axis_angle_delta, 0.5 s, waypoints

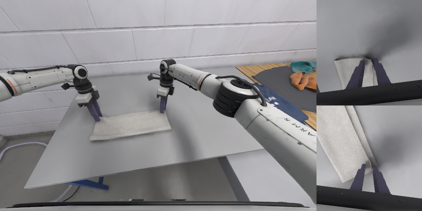R 561 -29 830, -17 7 -98, 92 -36 -19, 24. L 505 342 831, -22 -3 -98, 96 15 -22, 30. Base. Head 0 48. Camera 149 0 1326, 67 0 -74, 0 -100 0

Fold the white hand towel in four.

right position: -0.4 -3.8 5.9; rotation: -0.05 -0.42 0.91 18.0; gripper: 5.0
left position: -1.0 0.3 4.6; rotation: 0.11 -0.38 0.92 19.4; gripper: 5.0
base: 0.0 0.0 0.0
head: 0.1 0.0
